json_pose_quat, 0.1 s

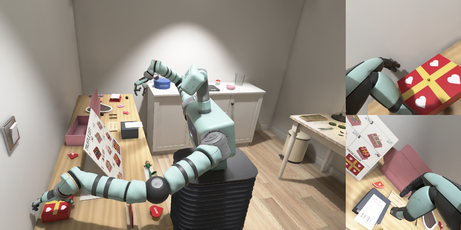R 381 -378 1101, 0 0 -100, 100 0 0, 16, tips 13 20 104, 13 59 105, 5 37 62. L 743 250 864, 2 -30 -95, -100 -6 0, 81, tips 13 21 98, 18 -100 98, 3 -101 99. Base. Camera 455 948 1565, -20 -89 -41, -98 19 7
{"right": {"position": [0.381, -0.378, 1.101], "rotation": [0.001, 0.708, 0.706, -0.003], "gripper": 0.016, "thumb": [0.013, 0.020, 0.104], "index": [0.013, 0.059, 0.105], "middle": [0.005, 0.037, 0.062]}, "left": {"position": [0.743, 0.250, 0.864], "rotation": [0.103, 0.720, -0.678, 0.109], "gripper": 0.081, "thumb": [0.013, 0.021, 0.098], "index": [0.018, -0.100, 0.098], "middle": [0.003, -0.101, 0.099]}, "base": [0.000, 0.000, 0.000]}

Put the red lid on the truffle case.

{"right": {"thumb": [0.013, 0.019, 0.105], "middle": [0.005, 0.037, 0.063]}, "left": {"position": [0.745, 0.239, 0.854], "thumb": [0.012, 0.022, 0.098], "middle": [0.003, -0.100, 0.099]}}
